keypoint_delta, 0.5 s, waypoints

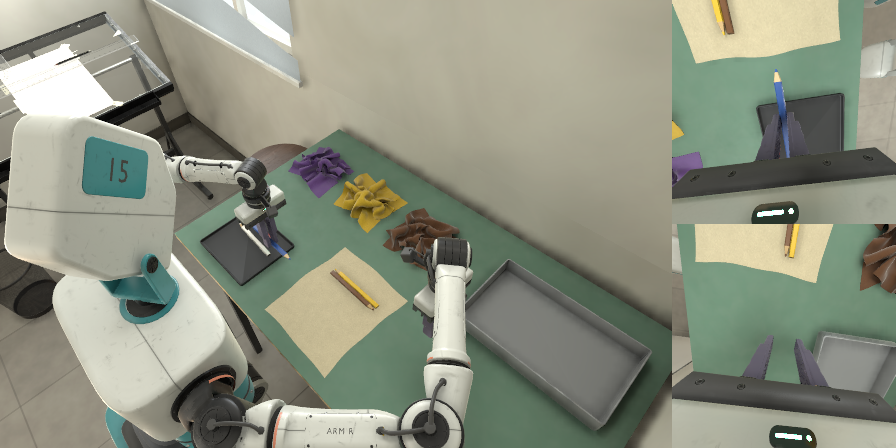R 157 893 455, 0 100 0, 73 0 68, 40. L -258 950 763, 0 100 0, -74 0 -67, 13. Base. Camera 1025, -6 76 65, 100 7 0

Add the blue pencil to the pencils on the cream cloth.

R500500500500500500500500500 L666507413504499503497499496 B500500500
